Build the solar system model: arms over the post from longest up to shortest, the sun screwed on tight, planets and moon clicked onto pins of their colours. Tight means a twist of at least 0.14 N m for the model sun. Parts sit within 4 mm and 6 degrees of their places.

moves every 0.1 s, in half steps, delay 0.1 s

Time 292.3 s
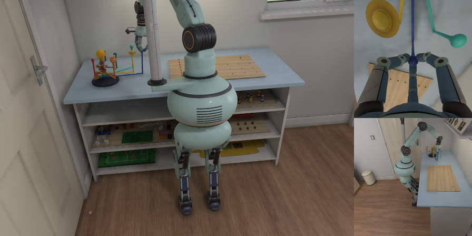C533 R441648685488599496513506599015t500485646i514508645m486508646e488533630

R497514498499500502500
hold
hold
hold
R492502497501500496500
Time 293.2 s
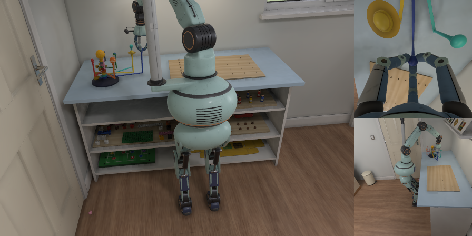C533 R440646684493600497513504599015t500485646i514508645m487508646e487533629

R487478493504500491500
R491478496502500494500t500524486i472483480m529481477
R498484499t500521489i476485484m525483482
R502490501t500523487i474485482m526482480
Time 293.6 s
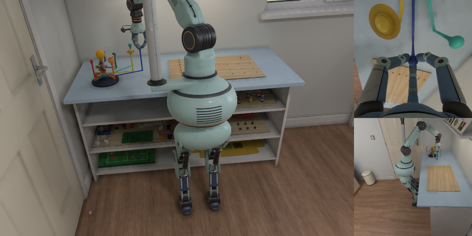C533 R438641683500600500513500599015t500484646i514508645m487507646e485531626

Rt500526484i471483478m529481476
Rt500529481i467482474m532479472
Rt500531480i466481472m533479471
R503498502
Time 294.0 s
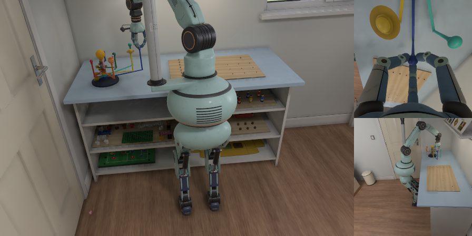C533 R438641683500600500513500599015t500484646i515507645m487507646e485531626

R503502502
R503508502t500524486i473485481m526483480
Rt500508496i490494495m510493495
Rt500499500i501500500m499500500
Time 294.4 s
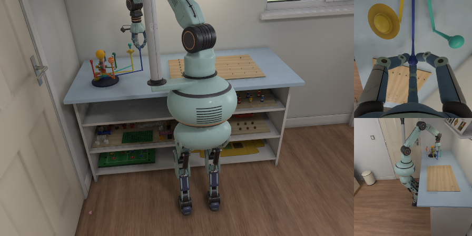C533 R438642683500600500513500599016t500484646i514507645m487507646e485532627

Rt500497500i503501500m498501500
R500502500t500496500i504502500m496502500
Rt500494500i506504500m494504500
Ri504504501m494504500
